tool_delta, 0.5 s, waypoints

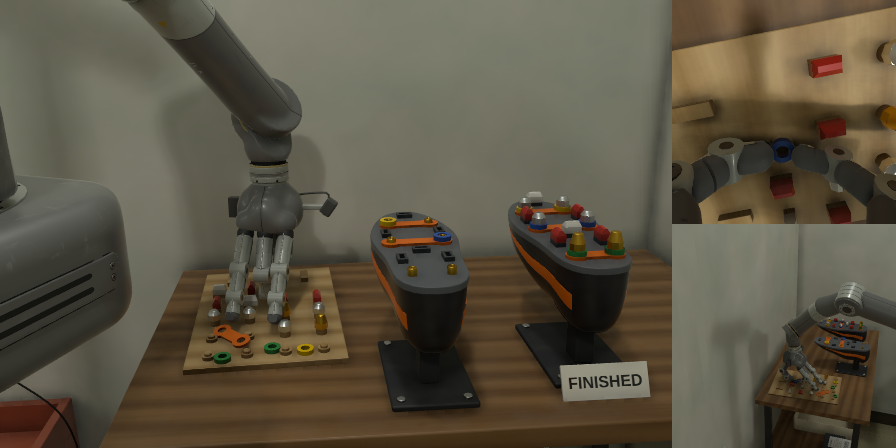R -111 413 972, -1 100 -7, -15 -7 -99, 14, tips 0 -21 158, 30 121 160, 0 17 160, -30 121 160. Base. Camera 427, -1 30 95, 100 3 0

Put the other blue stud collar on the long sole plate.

R500500498500500500486t500502499i500493506m500497499r500490507 B500500500
